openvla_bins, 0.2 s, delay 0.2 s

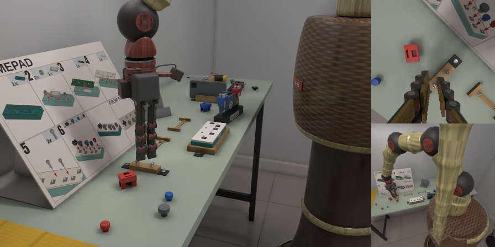R -93 58 763, 0 94 35, -42 -32 85, 13. Base. Camera 382, 0 -94 -35

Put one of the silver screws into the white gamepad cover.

134 137 135 128 128 128 26 128 128 128
